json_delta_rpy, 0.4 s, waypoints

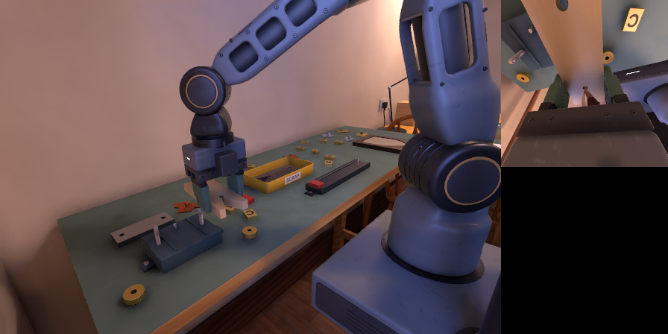R 332 269 102, -1 -2 -100, -9 -100 2, 55. Base. Camera -29 500 316, 71 -61 -35, -66 -75 -5

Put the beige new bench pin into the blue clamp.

{"arm": {"position": {"x": -14.3, "y": 59.3, "z": -20.0}, "rotation": {"roll": 0.5, "pitch": -0.1, "yaw": 6.0}, "grip": 0.44}, "base": {"forward": 0.2, "left": 0.0, "turn_left": 0.0}}
